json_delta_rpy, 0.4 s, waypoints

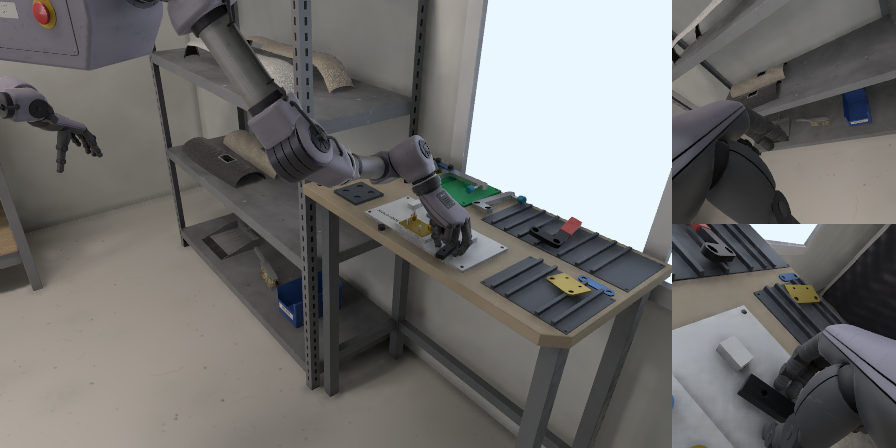R 311 -652 14, -1 1 -100, -25 -97 -1, 32, tips 15 24 124, 23 70 125, 5 71 125, -11 40 66, -27 38 59. L 180 300 116, 0 0 -100, -100 0 0, 96, tips 15 12 123, 26 -105 124, 5 -106 125, -16 -106 122, -40 -102 103. Base. Camera -698 -820 628, 80 35 -49, 40 -92 0

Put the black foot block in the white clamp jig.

{"right": {"position": {"x": -0.3, "y": 0.0, "z": -0.7}, "rotation": {"roll": -0.1, "pitch": -0.1, "yaw": 0.0}, "grip": 0.28, "thumb": {"thumb_x": -0.1, "thumb_y": 4.0, "thumb_z": 0.9}, "index": {"index_x": 0.0, "index_y": -2.0, "index_z": 1.0}, "middle": {"middle_x": 0.0, "middle_y": -3.0, "middle_z": 0.0}, "ring": {"ring_x": -0.2, "ring_y": 0.0, "ring_z": 0.1}, "little": {"little_x": -0.3, "little_y": 0.1, "little_z": -0.2}}, "left": {"position": {"x": -0.2, "y": -0.1, "z": -0.1}}}
